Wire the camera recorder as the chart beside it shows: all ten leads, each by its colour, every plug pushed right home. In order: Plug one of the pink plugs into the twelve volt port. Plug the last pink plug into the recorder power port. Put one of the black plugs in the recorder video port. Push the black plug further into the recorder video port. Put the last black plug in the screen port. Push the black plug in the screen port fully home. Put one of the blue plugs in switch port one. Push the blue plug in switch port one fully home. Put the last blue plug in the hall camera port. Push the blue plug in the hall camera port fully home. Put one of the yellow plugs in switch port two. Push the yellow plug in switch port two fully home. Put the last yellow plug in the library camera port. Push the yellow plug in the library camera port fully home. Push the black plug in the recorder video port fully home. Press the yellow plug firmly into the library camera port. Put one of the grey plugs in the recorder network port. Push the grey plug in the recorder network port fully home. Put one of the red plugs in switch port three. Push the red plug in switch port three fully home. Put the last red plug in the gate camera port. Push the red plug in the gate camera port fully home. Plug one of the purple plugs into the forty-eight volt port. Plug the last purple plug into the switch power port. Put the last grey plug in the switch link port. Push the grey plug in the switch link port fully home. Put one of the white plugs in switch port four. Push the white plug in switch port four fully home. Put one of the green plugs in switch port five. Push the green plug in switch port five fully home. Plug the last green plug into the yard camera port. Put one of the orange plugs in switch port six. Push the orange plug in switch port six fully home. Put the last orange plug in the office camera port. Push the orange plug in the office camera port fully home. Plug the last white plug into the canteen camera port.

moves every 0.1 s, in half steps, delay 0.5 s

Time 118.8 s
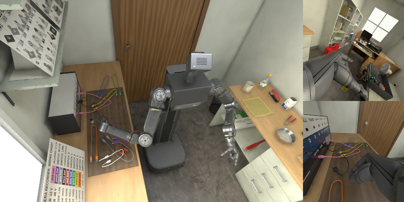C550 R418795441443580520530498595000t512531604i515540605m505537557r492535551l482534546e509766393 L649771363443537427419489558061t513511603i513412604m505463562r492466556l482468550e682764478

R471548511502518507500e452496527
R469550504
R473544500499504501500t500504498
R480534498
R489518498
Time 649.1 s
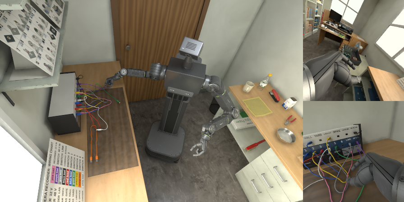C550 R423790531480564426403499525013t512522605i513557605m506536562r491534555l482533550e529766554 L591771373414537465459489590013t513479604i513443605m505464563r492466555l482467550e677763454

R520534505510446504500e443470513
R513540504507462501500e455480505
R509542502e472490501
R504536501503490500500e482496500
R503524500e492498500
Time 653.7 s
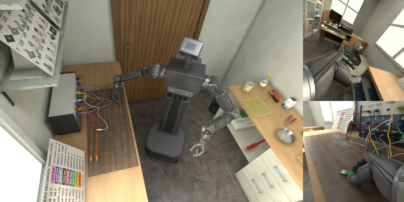C550 R443817516543576451426498432003t512528604i513550605m506537558r492534552l483534547e510761558 L590771372414537465459489590013t513479604i513443605m505464563r492466555l482467550e677763454

R499482499499502499500
R497472494499508499500m500501499r500501498l500501499
R492468485497516497500
R486468474494526495500
R480474466490536493500
R475478459488544492500
R474480455487548494500
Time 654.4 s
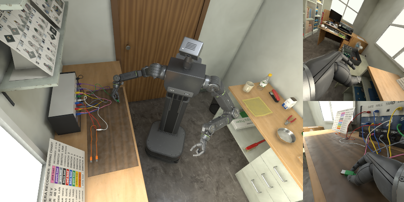C550 R443815516543576451426498433003t512528604i513550605m506537554r492534549l482533544e510760558 L590771372414537465459489590013t513479604i513443605m505464563r492466555l482467550e677763454

R473482452487550494500
R473482452487550494500
R473482452486550495500
R473482452486550495500
R472482453486550498500
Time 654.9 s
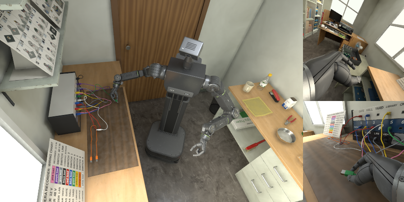C550 R439810510534572439414498450003t512528604i513550605m506538553r492535547l482534543e515761558 L590771372414537465459489590013t513479604i513443605m505464563r492466555l482467550e677763454

R471478458486550498500
R470472465487552499500
R467462473489552501500
R464454483492552500500
R461448492493552502500
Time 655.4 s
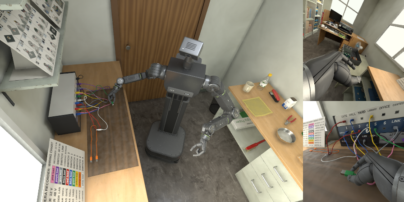C550 R433806500513565425402500482003t512528604i513550605m506538553r492535547l482534543e521765555 L591771372414537465459489590013t513479604i513443605m505464563r492466555l482467550e677763454

R459448498496552502500
R459448501496554502500
R459448501496554502500e507560385
R459448501496554502500e493546397
R459450501496554502500e482536406
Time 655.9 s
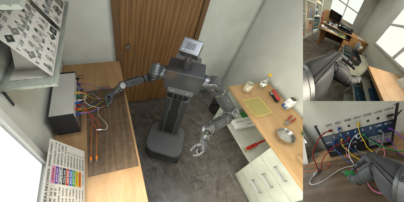C550 R427801494489559420401500514003t512528604i513550605m506538553r492535547l482534543e524769551 L591771372414537465459489590013t513479604i513443605m505464563r492466555l482467550e677763454

R456448501497554503500t503512497r500501499l500501500e472532397
R457448499497554503500e467528381
R456448498499554501500e459522369
R457450497500554500500e450514364
R454454491501552496500e439502364
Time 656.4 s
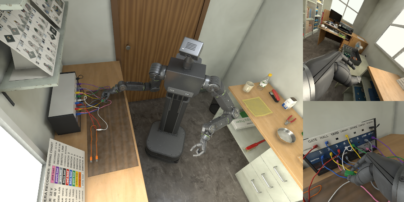C550 R417789493458556428414500550003t512528604i513550605m506538553r492535547l482534543e526782528 L591771372414537465459489590013t513479604i513443605m505464563r492466555l482467550e677763454

R451458483502550491500e428490368
R446464476505548486500t500512496r500501500
R442468469506548478500
R442474466507544474500e404448379
R440476465506540473500e406438386
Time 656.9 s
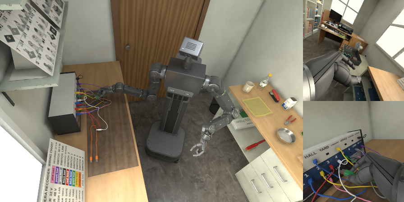C550 R407779493434554447437500578003t514528605i513550605m506538553r492535547l481535543e518786504 L591771372414537465459489590013t513479604i513443605m505464563r492466555l482467550e677763454

R440482468504532477500e418434400
R441488473503524484500e430436416
R442496480501514490500e443444441
R445502483
R453504487
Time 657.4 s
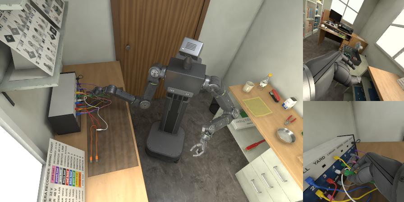C550 R396772489428563472466502594003t513528605i513550605m506538553r492536547l481535543e501779480 L590771372414537465459489590013t513479604i513443605m505464563r492466555l482467550e677763454

R464506492
R477504496
hold
hold
hold
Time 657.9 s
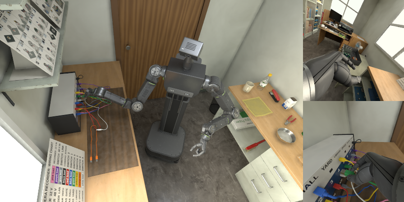C550 R385771484431570482479504598003t513528605i513550605m506538553r492536547l482535543e490770469 L590771372414537465459489590013t513479604i513443605m505464563r492466555l482467550e677763454

hold
hold
hold
hold
R500498503501494496500
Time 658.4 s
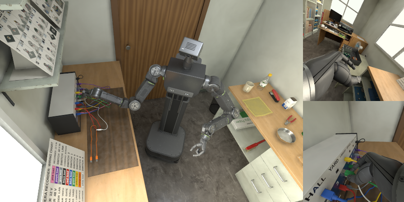C550 R380772483431570482479504598003t513528605i513550605m506538553r492536547l482535543e486767469 L590771372414537465459489590013t513479604i513443605m505464563r492466555l482467550e677763454

R497498503503490494500
R490498502503490494500
R484498499
R483498498
R484498497
R489498498
R490498499
hold
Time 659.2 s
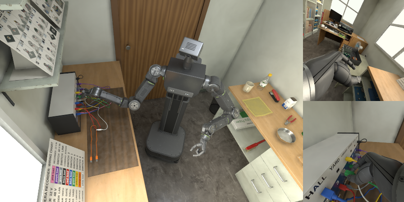C550 R379772483434573480474503597003t513528605i513550605m506538553r492536547l482535543e485767469 L590771372414537465459489590013t513479604i513443605m505464563r492466555l482467550e677763454

R494498500
hold
R496498499
R496498499
R496498499
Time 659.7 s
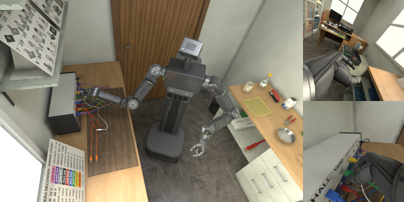C550 R376772482434573480474503597003t513528605i513550605m506538553r492536547l482535543e483765470 L590771372414537465459489590013t513479604i513443605m505464563r492466555l482467550e677763454

hold
hold
hold
hold
hold
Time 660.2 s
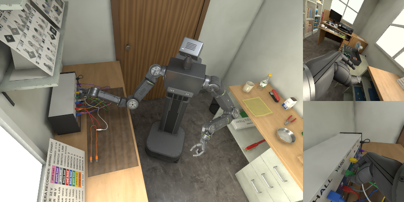C550 R375772482435573480474503597003t512528604i513550605m506538553r492536547l482535543e482765470 L590771372414537465459489590013t513479604i513443605m505464563r492466555l482467550e677763454

R493500499t503520492i504480491r500500501
R489500498t504530484i506470483
R487500494t505532483i507468481
R485502492
R487502491r500500499
R485502492
R484504488
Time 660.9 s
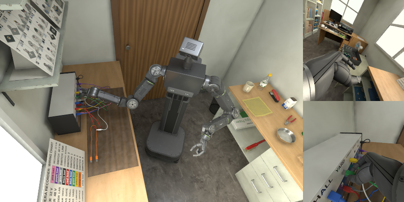C550 R375772482435573480474503597003t512529604i513550605m506538553r492536547l481535543e482764470 L591771372414537465459489590013t513479604i513443605m505464563r492466555l482467550e677763454

R481506485
R479506487
R479506487
R480506490
hold
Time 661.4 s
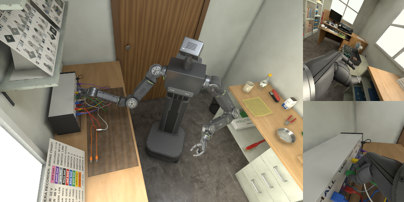C550 R373772481434573480474503597001t511531604i513550605m506538553r492536547l481535543e480763470 L591771372414537465459489590013t513479604i513443605m505464563r492466555l482467550e677763454

hold
hold
hold
R491504495
R494502497
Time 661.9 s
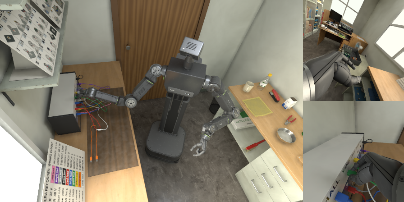C550 R371772480434573481475503597000t509532603i513552606m506538553r492536547l481535543e479762470 L591771373414537465459489590013t513479604i513443605m505464563r492466555l482467550e677763454

R497500500
R499500501t506523489i505473487
Rt502508497i502490497
Rt499500500i500501500
Rt500499500
Rt500498500i499501500
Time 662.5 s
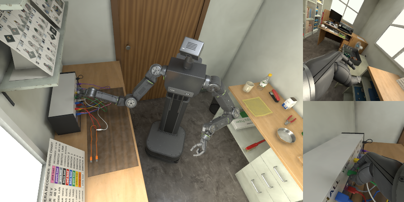C550 R371772480434573480475503597000t508532603i513552606m506538553r492536547l481535543e479762469 L591771372414537465459489590013t513479604i513443605m505464563r492466555l482467550e677763454

Rt501498500i500501500
Rt501493500i500504499m500500501r500499501l500499501
Rt502493501i500504499m500499504r500500503l500500502
Rt503494501i500502499m500499503r500499503l500499503
Rt503497501m499500505r500499506
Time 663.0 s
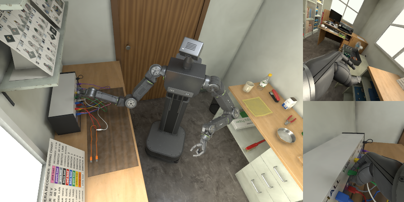C550 R371772480434573480474503596004t508530603i513555606m506538553r492536547l481535543e479762469 L590771372414537465459489590013t513479604i513443605m505464563r492466555l482467550e677763454

R503498503i500499500m499500505l501498504
R507494504m500500505r500499504
R512492505t501500500
R514490505m500500502l500500502
R517490505r500500501
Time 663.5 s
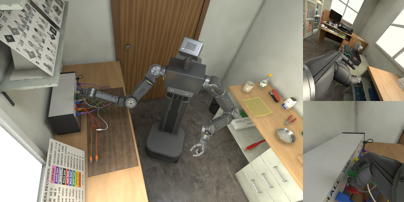C550 R371772480434573480474503596012t510523604i513558605m506537556r492535550l481534545e479762470 L590771372414537465459489590013t513479604i513443605m505464563r492466555l482467550e677763454

R522486506
R527482508
R533478508e522504482
R537476509e525500469
R541474508e528498466
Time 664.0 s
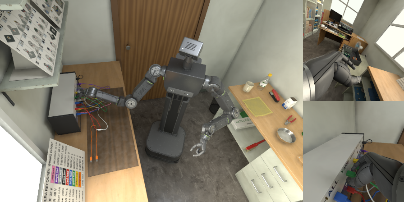C550 R372771481434573480474503596013t512522604i513558605m505536562r492534555l482533549e480762469 L590771372414537465459489590013t513479604i513443605m505464563r492466555l482467550e677763454

R547472507e532496459
R557472503e541494454
R569472498e550498453
R579472490
R581472487e560500457
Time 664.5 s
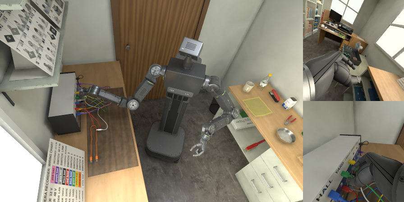C550 R379767482434573480474503596013t512522604i513558605m505536562r492534556l482533550e484764465 L590771372414537465459489590013t513479604i513443605m505464563r492466555l482467550e677763454

R570476488e554494457
R555482490e543488461
R532490494e527490473
hold
hold
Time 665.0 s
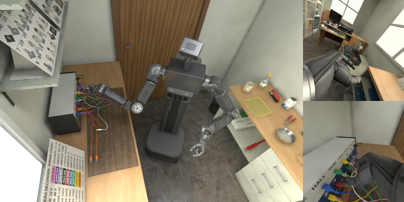C550 R392761481434573480474503596013t512522604i513558605m505536562r492534556l482533550e494764457 L590771372414537465459489590013t513479604i513443605m505464563r492466555l482467550e677763454

hold
hold
hold
hold
B500500503
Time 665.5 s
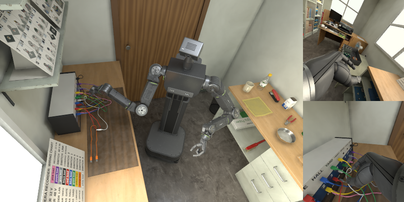C550 R399759479434573480474503596013t512522604i513558605m505536562r492534556l482533550e500762452 L590771372414537465459489590013t513479604i513443605m505464563r492466555l482467550e677763454

B499498514
B498496530
B497493546
B497492558
B497490567
B497490572
B496490573
B496490569
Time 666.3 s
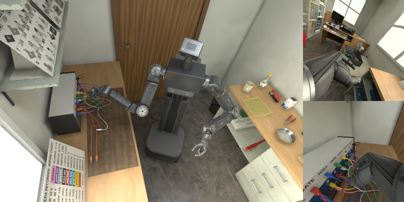C550 R400759472435573477470503595013t512522604i513558605m505536562r492534556l482533550e502762449 L595771373416537462455489589013t513479604i513443605m505464563r492466555l482467550e679763459

B497491561
B498493550
B498495536
B499497520
hold
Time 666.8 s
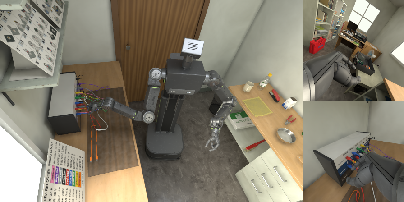C550 R410759429444573461446503584013t512522604i513558605m505536562r492534556l482533550e516762432 L625771385429537441433489574013t513479604i513443605m505464563r492466555l482467550e682763492

hold
hold
R501504501500494500500 B500500500
R501510501500488500500
R504522501501474501500
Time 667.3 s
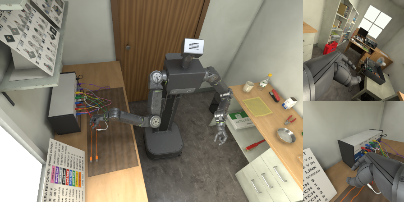C550 R419759408449573454435503576013t512522604i513558605m505536562r492534556l482533550e522762427 L638771394437537432424489564013t513479604i513443605m505464563r492466555l482467550e681763505

R508534500500460503500
R510546498500444503500
R512556495500432503500
R512564495500424503500
R512572489499422504500
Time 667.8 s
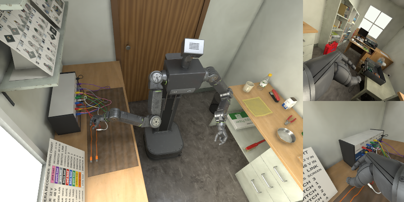C550 R419760408451573452433503574013t512522604i513558605m505536562r492534556l482533550e522763427 L638771394437537432424489564013t513479604i513443605m505464563r492466555l482467550e681763505

R510588480499420504500
R508608470499422501500
R505624461499428501500
R501628460497438500500
R498618466499454499500
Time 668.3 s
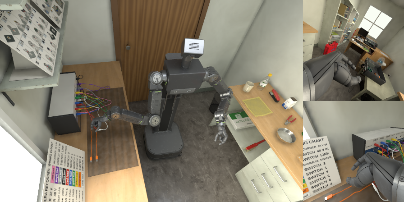C550 R422769406470573438411501545013t512522604i513558605m505536562r492534556l482533550e522772438 L638771394437537432424489564013t513479604i513443605m505464563r492466555l482467550e681763505

R494598476499468499500
R494574486
R493550493
R496528499
hold
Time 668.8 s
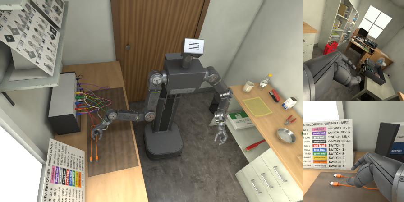C550 R424790399503572431400500496013t512522604i513558605m505536562r492534556l482533550e514781456 L638771394437537432424489564013t513479604i513443605m505464563r492466555l482467550e681763505

hold
hold
hold
R499500501
hold
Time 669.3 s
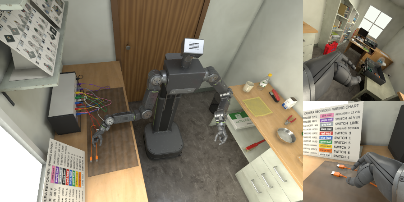C550 R423805396513572432402500481013t512522604i513558605m505536562r492534556l482533550e508782461 L638771394437537432424489564013t513479604i513443605m505464563r492466555l482467550e681763505

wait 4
R501498501
hold
hold
R500498500
hold
hold
R500502494t500499500
R501506484499498501500
R500512467
R500518452
R501524442499500501500
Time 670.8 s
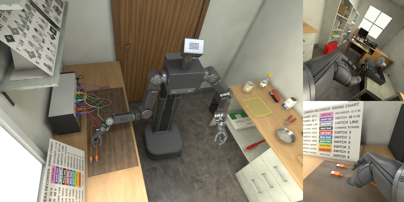C550 R423806396513572432402500482013t512522604i513558605m505536562r492534556l482533550e508782461 L638771394437537432424489564013t513479604i513443605m505464563r492466555l482467550e681764505

R502528438497500503500
R501530445
R502532456
R501530472
R502528483
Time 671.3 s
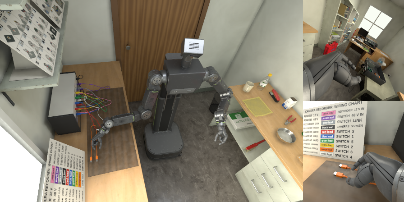C550 R423808390513572432402500481014t512521604i513558605m505536562r492534556l482533550e507781459 L638771394437537432424489564013t513479604i513443605m505464563r492466555l482467550e681764505

R501522490
R503516494
hold
hold
hold
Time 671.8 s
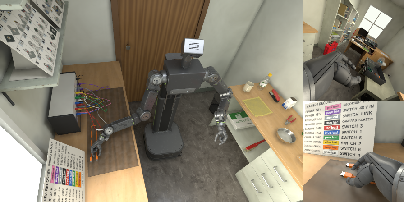C550 R423815380512571431402498481014t512521604i513558605m505536562r492534556l482533550e505779453 L638771394437537432424489564013t513479604i513443605m505464563r492466555l482467550e681763505

Rt500502500i500498500
Rt500505500i500496500
Ri500496500
Rt500504500i500495500
Rt500504500i500495500
Ri500495500
Rt500504500i501495500
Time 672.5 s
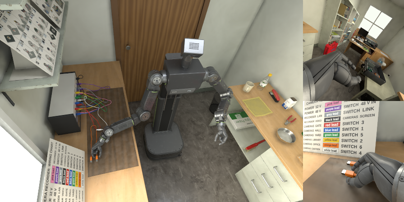C550 R424817379512571431402498481012t512522604i513557605m505536562r492534556l482533550e504778453 L638771394437537432424489564013t513479604i513443605m505464563r492466555l482467550e681763505

Rt501503499i501496499
Rt501507498i501492497m500500498r500500498l500500498
Rt501512496i502488495m500500497l501500498
Ri502489496r500500497
Rt501513496i502489496m500500497l501500498
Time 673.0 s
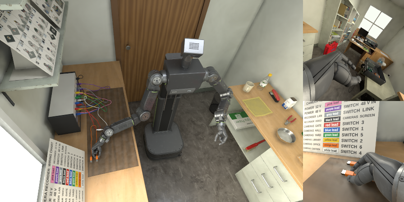C550 R424817379512571431402498481005t512527605i513551606m505536562r492534556l482533550e504778453 L638771394437537432424489564013t513479604i513443605m505464563r492466555l482467550e681763505

Rr500500498
Rm500500497r500500498l500500498
hold
Rm500500497r500500498l500500498
hold
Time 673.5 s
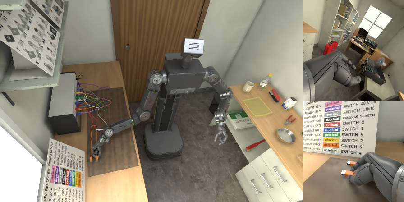C550 R424817379512571431402498481003t512528604i514549605m505537560r492534553l483533548e504778453 L638771394437537432424489564013t513479604i513443605m505464563r492466555l482467550e681763505

R499496501t502513496m500500498r499500498l500501498
R499488501
R500474503499502499500m500501498r500501498
R502456507500504500500
R504430517500510500500
R506406529500518500500
R508386542501526499500
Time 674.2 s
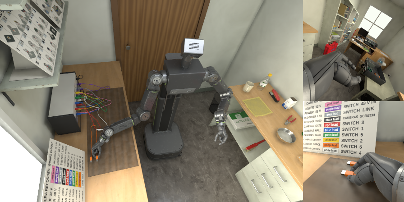C550 R423817379512571431402498481003t513528604i514549605m505537554r492534549l482534544e504778453 L638771394437537432424489564013t513479604i513443605m505464563r492466555l482467550e681763505

R510372552501534499500r499501499l500501499
R510362558504538498500
R512358562504540498500
R509364567503542497500
R508374575503542497500
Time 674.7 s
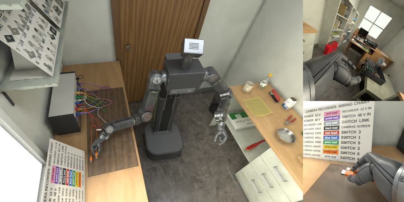C550 R424803382507571430401498489003t513528604i514549605m505538553r492535548l482534544e511778450 L638771394437537432424489564013t513479604i513443605m505464563r492466555l482467550e681764505

R503396586501544499500
R500422602501546499500
R496448618500550500500
R494468629500552500500
R492478635500552500500
